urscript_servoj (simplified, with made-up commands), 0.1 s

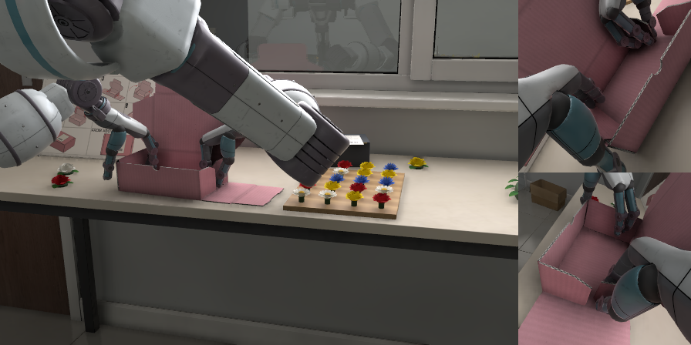R joints 77 26 -47 70 86 -79 -49, 779 -87 773, -21 6 -98, 20 98 2, 0, tips 22 49 153, 29 67 156, 6 66 152. L joints 53 25 -26 107 28 -78 -3, 744 133 800, 11 12 -99, -84 55 -2, 105, tips 21 5 154, 30 -121 154, 5 -122 155. Torso joints 432. Base. Camera -550 -611 1199, 92 28 -28, 29 -96 -2
right: servoj([1.3412, 0.4586, -0.8163, 1.2219, 1.4975, -1.3850, -0.8485])
right: rq_move(255)
right: set_thumb([0.022, 0.049, 0.153])
right: set_index([0.029, 0.067, 0.156])
right: set_middle([0.006, 0.066, 0.152])
left: servoj([0.9209, 0.4358, -0.4562, 1.8669, 0.4917, -1.3614, -0.0534])
left: rq_move(29)
left: set_thumb([0.021, 0.005, 0.154])
left: set_index([0.030, -0.121, 0.154])
left: set_middle([0.005, -0.122, 0.155])
set_torso([0.432])
set_base([0.000, 0.000, 0.0000])

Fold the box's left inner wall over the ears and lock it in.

right: servoj([1.3350, 0.4382, -0.8371, 1.1629, 1.4979, -1.4046, -0.8704])
right: set_thumb([0.023, 0.071, 0.145])
right: set_index([0.029, 0.050, 0.149])
right: set_middle([0.006, 0.061, 0.151])
left: servoj([0.9292, 0.4404, -0.4461, 1.8448, 0.5274, -1.3541, -0.0759])
left: rq_move(31)
left: set_thumb([0.020, 0.004, 0.153])
left: set_middle([0.002, -0.122, 0.155])
set_torso([0.431])
set_base([0.000, 0.000, -0.0003])
